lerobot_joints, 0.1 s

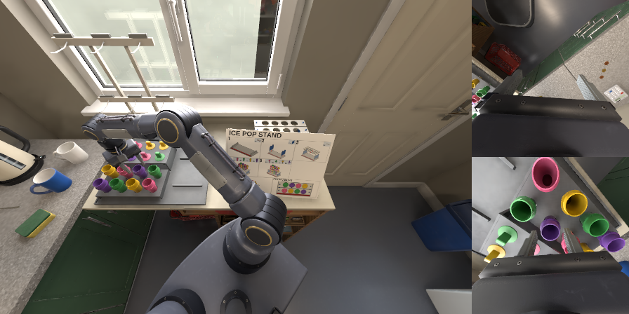R joints -19 62 7 52 -26 76 31, 605 -10 118, 0 0 -100, 0 100 0, 52. L joints 28 1 2 81 -18 89 -28, 343 465 321, 0 0 -100, 0 100 0, 110. Torso joints 582. Base. Head -45 53. Camera 26 -51 688, 43 -43 -79, -70 -71 0
{"right_j1.pos": -18.6, "right_j2.pos": 61.7, "right_j3.pos": 7.3, "right_j4.pos": 51.6, "right_j5.pos": -25.6, "right_j6.pos": 76.2, "right_j7.pos": 30.6, "right_grip.pos": 47, "left_j1.pos": 28.1, "left_j2.pos": 0.8, "left_j3.pos": 1.8, "left_j4.pos": 80.8, "left_j5.pos": -17.9, "left_j6.pos": 89.3, "left_j7.pos": -27.6, "left_grip.pos": 100, "t1.pos": 581.9, "forward.pos": 0.0, "left.pos": 0.0, "turn_left.pos": 0.0, "pan.pos": -44.7, "tilt.pos": 52.6}

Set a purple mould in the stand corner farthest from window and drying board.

{"right_j1.pos": -18.1, "right_j2.pos": 62.7, "right_j3.pos": 7.0, "right_j4.pos": 53.0, "right_j5.pos": -25.8, "right_j6.pos": 73.7, "right_j7.pos": 30.9, "right_grip.pos": 47, "left_j1.pos": 28.1, "left_j2.pos": 0.7, "left_j3.pos": 1.8, "left_j4.pos": 80.8, "left_j5.pos": -17.9, "left_j6.pos": 89.3, "left_j7.pos": -27.6, "left_grip.pos": 100, "t1.pos": 582.0, "forward.pos": 0.0, "left.pos": 0.0, "turn_left.pos": 0.0, "pan.pos": -44.6, "tilt.pos": 52.6}
